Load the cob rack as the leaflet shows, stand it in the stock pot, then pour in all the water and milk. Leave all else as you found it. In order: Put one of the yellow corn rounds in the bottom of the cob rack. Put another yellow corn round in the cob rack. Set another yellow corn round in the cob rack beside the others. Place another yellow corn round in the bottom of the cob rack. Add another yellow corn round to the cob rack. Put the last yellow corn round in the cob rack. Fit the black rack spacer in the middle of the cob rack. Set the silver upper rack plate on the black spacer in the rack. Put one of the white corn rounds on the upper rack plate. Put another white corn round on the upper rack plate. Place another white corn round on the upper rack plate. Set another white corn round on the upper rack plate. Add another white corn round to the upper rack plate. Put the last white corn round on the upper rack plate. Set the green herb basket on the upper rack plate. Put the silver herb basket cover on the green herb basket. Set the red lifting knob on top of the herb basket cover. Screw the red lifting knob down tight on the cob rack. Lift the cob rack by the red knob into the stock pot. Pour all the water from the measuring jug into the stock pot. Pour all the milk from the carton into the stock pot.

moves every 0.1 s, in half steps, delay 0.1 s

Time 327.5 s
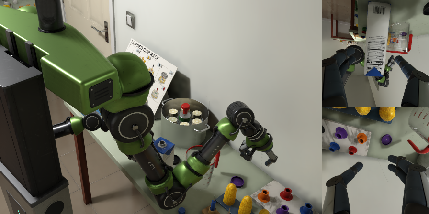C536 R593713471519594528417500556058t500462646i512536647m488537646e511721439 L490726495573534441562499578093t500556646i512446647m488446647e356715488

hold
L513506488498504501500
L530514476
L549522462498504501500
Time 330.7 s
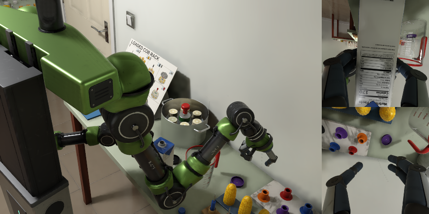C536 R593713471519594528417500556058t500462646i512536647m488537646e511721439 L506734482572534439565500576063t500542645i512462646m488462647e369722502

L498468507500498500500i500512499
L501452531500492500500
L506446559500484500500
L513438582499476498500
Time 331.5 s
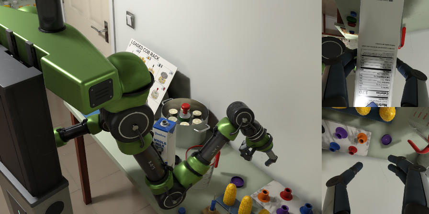C536 R593713471519594528417500556058t500462646i512536647m488537646e511721439 L510720498580534451552501586061t500542645i512463647m488463647e373723498

L549420571500470500500
L556422564492472502500
L557428556483474505500
L559438549473476508500
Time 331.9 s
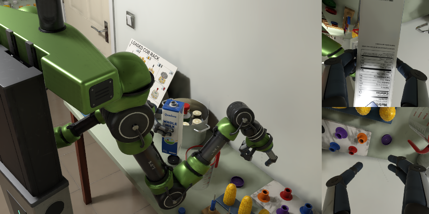C536 R593713471519594528417500556058t500462646i512536647m488537646e511721439 L518707511587534465536502593061t500542645i512463647m488463647e387726499

L560450544468476510500
L559460542463476509500
L561470542461478510500
L563482541461478508500
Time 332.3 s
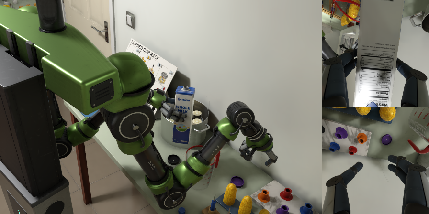C536 R593713471519594528417500556058t500462646i512536647m488537646e511721439 L529698519590533472522520595061t500542645i512463647m488463647e407727503

L564496543460480506500
L564512543459480504500
L562528546459480504500
L560544544461480504500
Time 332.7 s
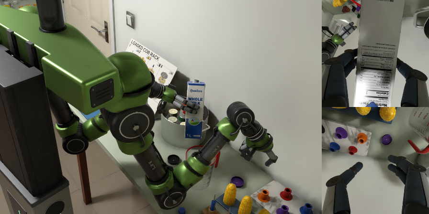C536 R593713471519594528417500556058t500462646i512536647m488537646e510721439 L540697527592531475510543590061t500542645i512463647m488463647e421725507

L553552544465482502500
L542550535473486500500
L529538525481492500500
L513522515489496499500
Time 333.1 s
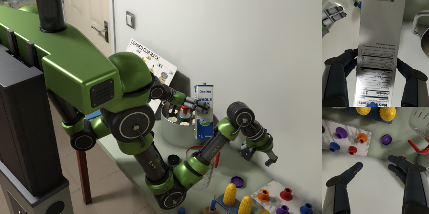C536 R593714471519594528417500556058t500462646i512536647m488537646e510721439 L551705534594527479500561579061t500542645i512464647m488464647e427723510

L502508506494498500500
hold
hold
hold
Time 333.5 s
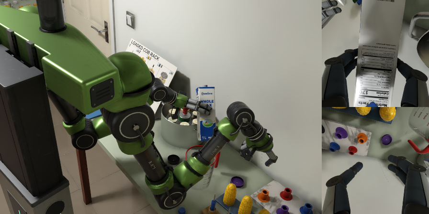C536 R593713471519594528417500556058t500462646i512536647m488537646e510721439 L553708536594526480498565576061t500543645i512464647m488464647e427723511

hold
hold
hold
hold
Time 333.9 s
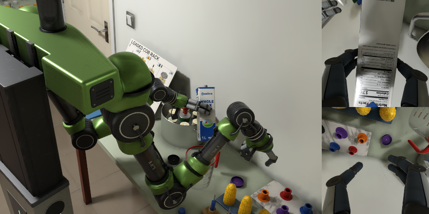C536 R593714471519594528417500556058t500462646i512536647m488537646e510721439 L553709536594526480498564576061t500543645i512464647m488464647e427723511

hold
L497506497487504500500
L496516493475506501500
L496510487463506501500
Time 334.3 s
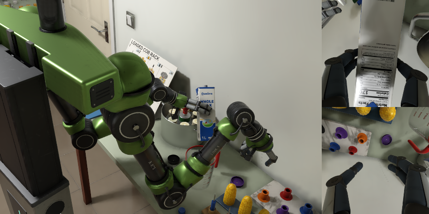C536 R593713471519594528417500556058t500462646i512536647m488537646e510721439 L553709536594526479499565576061t500543645i512464647m488464647e427723511

L497492482456504501500
L496476480454502500500
L496470480452502500500
L496476480451500498500
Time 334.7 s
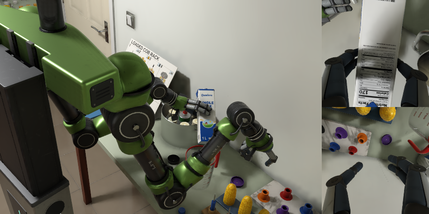C536 R593713471519594528417500556058t500462646i512536647m488537646e510721439 L553709533593521471500581559062t500543645i512464647m488464647e428722512

L497486484451500498500
L498504486451500498500
L497518490452500500500
L496526493454500500500
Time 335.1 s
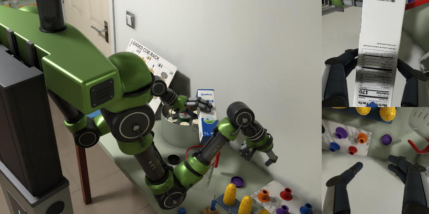C536 R593713471519594528417500556058t500462646i512536647m488537646e510721439 L553707530594511467501594534062t500543645i512464647m488464647e429722513

L495528497456500499500
L495520497461500497500t500485499i500509498m500510499
L496510499468500497500
L496502501472500498500t500484498i500510498m500511498
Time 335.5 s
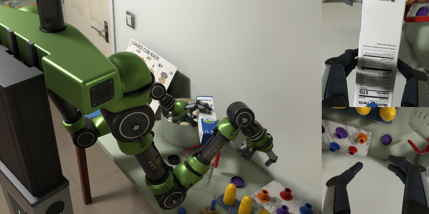C536 R593713471519594528417500556058t500462646i512536647m488537646e510721439 L553711529594502465501600509062t500543645i512464647m488464647e426723514

L499498503473502500500
L497498503473502500500
L497496503475500499500
L497498503475500499500
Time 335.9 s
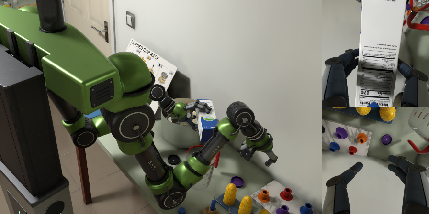C536 R593713471519594528417500556058t500462646i512536647m488537646e510721439 L553712530593496465502600492061t500544645i512465646m488465646e426723514

L497498505475500499500
L497498505475500499500
L496496508477500499500
L496494508477500499500
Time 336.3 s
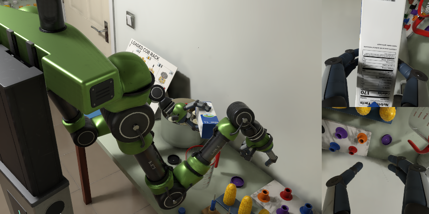C536 R593713471519594528417500556058t500462646i512536647m488537646e510721439 L553712530594490466502597477061t500544645i512465646m488465646e426723515

L497492509475500499500
L497488509475500499500
L497486509475500499500
L497484511477500499500
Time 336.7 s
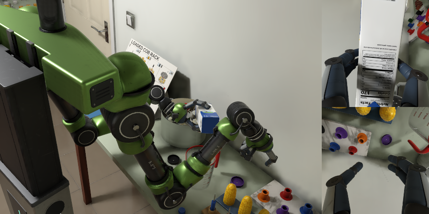C536 R593713471519594528417500556058t500462646i512536647m488537646e510721439 L553711532594485468502593463061t500544645i512465646m488465646e426722516

L497484511477500499500
L496484514477500499500
L496484514475500499500
L496484514475500499500
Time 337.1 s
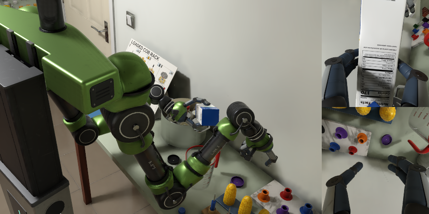C536 R593713471519594528417500556058t500462646i512536647m488537646e510721439 L553709534593480471503587450061t500544645i512465646m488465646e426722517

L498484513475500499500
L498484513476500497500
L497482516476500497500
L497482518477500499500
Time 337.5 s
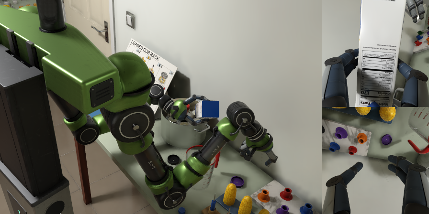C536 R593713471519594528417500556058t500462646i512536647m488537646e510721439 L553706537593475474503578437061t500544645i512465646m488465646e427722518

L497482518475500499500
L497482518475500499500
L497484518475500499500
L497484518477500499500
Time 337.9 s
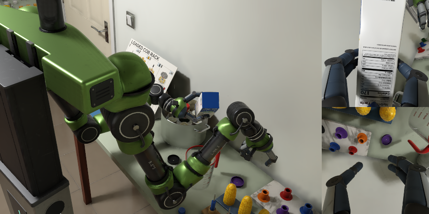C536 R593713471519594528417500556058t500462646i512536647m488537646e510721439 L553704540593471478504567426061t500543645i512465646m488465646e428721519

L498486520477500499500
L496486520475500499500
L496486522475500499500
L496486522475500499500
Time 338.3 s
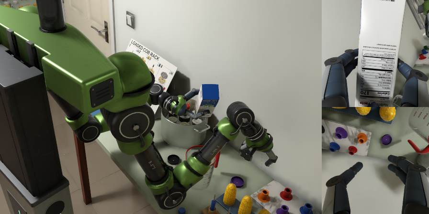C536 R593713471519594528417500556058t500462646i512536647m488537646e510721439 L553701543593468483504556417061t500543645i512465646m488465646e428721520

L496486522476500497500
L497488524474500498500
L496490526475500499500
L497490530475500499500
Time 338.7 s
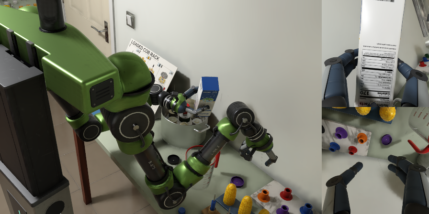C536 R593713471519594528417500556058t500462646i512536647m488537646e510721439 L552700547593465488504542409061t500543645i512464646m488465646e429721521

L496492533475500499500
L497492532475500499500
L497494532475500499500
L497494532475500499500
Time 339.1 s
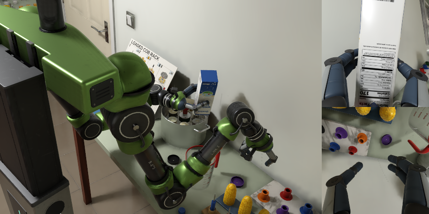C536 R593713471519594528417500556058t500462646i512536647m488537646e510721439 L552699553593464493504528404061t500543645i512464646m488465646e429720523

L496492533475500499500
L496492533477500499500
L497492530479500498500
L498494520485500498500
